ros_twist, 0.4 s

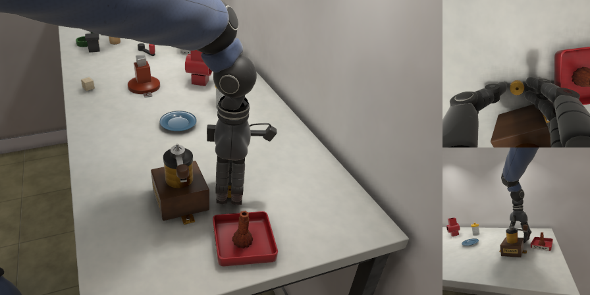R 781 -523 23, 0 0 -100, -58 -81 0, 36, tips 0 -30 177, 15 29 179, -15 29 179. Base. Camera 408 -1071 618, 43 68 -59, 85 -53 2

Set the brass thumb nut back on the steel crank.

twist: {linear: {x: -0.001, y: 0.000, z: -0.001}, angular: {x: 0.00, y: 0.00, z: 0.00}}
gripper: {position: 0.030}
thumb: {thumb_x: 0.000, thumb_y: 0.009, thumb_z: 0.000}
index: {index_x: 0.000, index_y: -0.013, index_z: 0.000}
middle: {middle_x: 0.000, middle_y: -0.013, middle_z: 0.000}
cmd_vel: {linear: {x: 0.000, y: 0.000}, angular: {z: 0.000}}
